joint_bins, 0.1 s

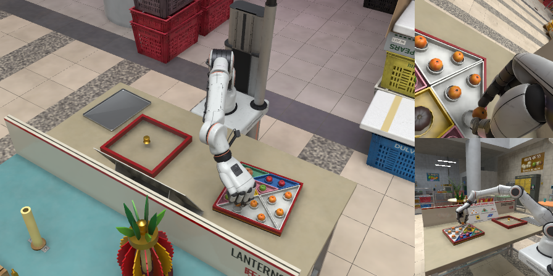R joints -29 40 61 14 67 -80, 648 460 70, -1 -2 -100, 20 98 -2, 11, tips 22 43 176, 22 86 178, 9 64 89, -15 61 79, -31 59 72. Torso joints 342. Base. Camera 1650 963 1348, -63 -41 -66, -56 83 2

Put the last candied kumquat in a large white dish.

128 128 128 128 128 128 0 128 128 128 128 128 128 128 128 128 128 128 128 128 128 128 128 128 128 128
